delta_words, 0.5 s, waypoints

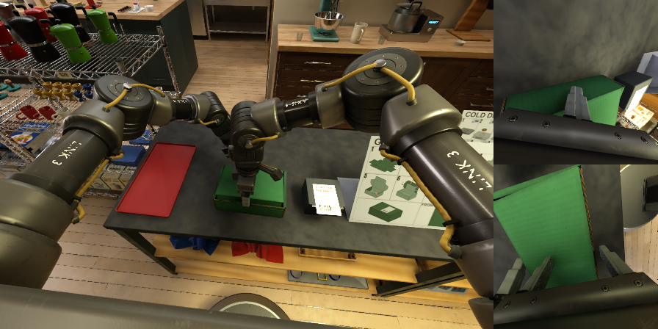R 4 554 354, 1 100 4, -14 4 -99, 86. L 15 587 488, 48 86 -18, 81 -51 -29, 0. Base. Camera 655, 0 77 64, 100 0 0

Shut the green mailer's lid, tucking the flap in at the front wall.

R down 19 near 1 tipnear 2 close 1 L right 0 B500500500
